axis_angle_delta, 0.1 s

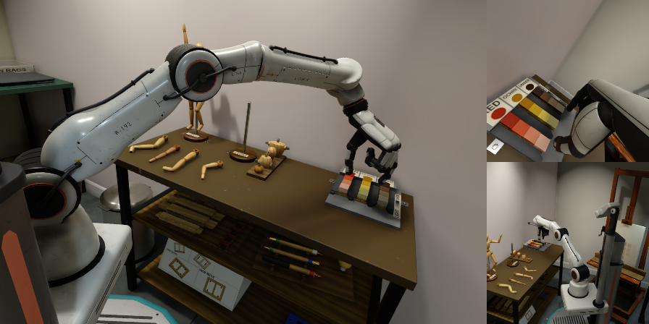R 312 -759 108, 1 0 -100, -47 -88 -1, 45, tips 21 20 177, 21 112 178, 9 61 102, -14 58 89, -31 57 79. Base. Camera -404 -333 450, 90 -7 -43, -3 -99 11

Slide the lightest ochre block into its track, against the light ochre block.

position: -1.5 3.3 2.8; rotation: 0.01 0.00 1.00 6.5; gripper: 4.7; thumb: 0.0 0.0 0.0; index: 0.0 0.1 -0.1; middle: 0.0 0.1 0.3; ring: 0.0 0.0 0.3; little: 0.1 0.0 0.2
